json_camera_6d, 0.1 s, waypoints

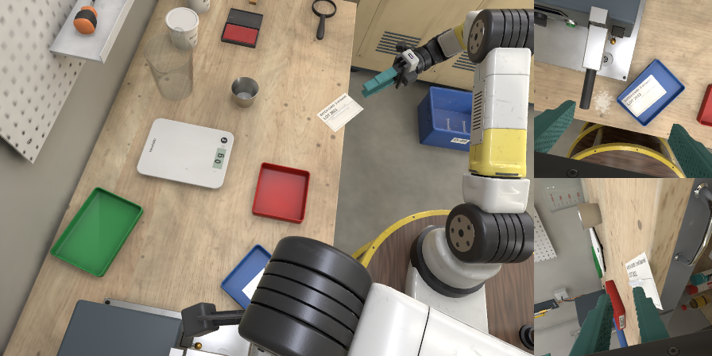R 290 -255 1046, -87 49 -4, 13 30 95, 26. L 2 196 485, -10 41 91, 17 -89 42, 110. Camera 863, 10 -41 -91
{"right": {"position": [0.290, -0.255, 1.046], "rotation": [-0.478, -0.818, 0.321, 0.130, 0.296, 0.946], "gripper": 0.026}, "left": {"position": [0.002, 0.196, 0.485], "rotation": [-0.980, -0.197, -0.015, 0.172, -0.889, 0.425], "gripper": 0.110}}

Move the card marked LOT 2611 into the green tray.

{"right": {"position": [0.287, -0.239, 1.085], "rotation": [-0.448, -0.832, 0.328, -0.078, 0.402, 0.912], "gripper": 0.026}, "left": {"position": [0.001, 0.195, 0.486], "rotation": [-0.980, -0.198, -0.016, 0.172, -0.889, 0.424], "gripper": 0.110}}
